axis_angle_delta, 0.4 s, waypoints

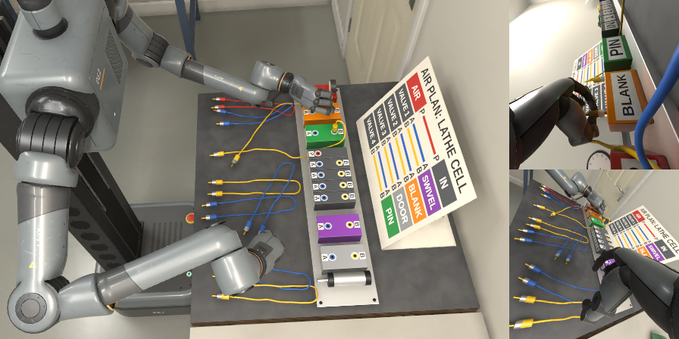R 435 -348 136, -1 0 -100, 57 82 0, 39, tips 17 9 116, 27 84 117, 6 44 75, -13 40 67. L 667 156 76, 91 10 -41, -26 90 -36, 0, tips 14 -35 107, 25 -57 110, 6 -45 63, -14 -43 57. Base. Camera 452 -737 1137, -2 54 -84, 100 -4 -5

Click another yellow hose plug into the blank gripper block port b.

right position: 0.1 0.0 0.0; rotation: -0.51 0.86 -0.01 0.1; gripper: 3.9; thumb: 0.0 0.0 0.0; index: 0.0 0.0 0.0; middle: 0.0 0.0 0.0; ring: 0.0 0.0 0.0
left position: -0.2 0.8 -2.7; rotation: -0.95 0.07 0.32 1.6; thumb: 0.7 -2.2 -1.3; index: -0.2 2.2 -1.7; middle: 0.0 0.0 0.1; ring: 0.0 0.0 0.0
base: 0.0 0.0 -0.1
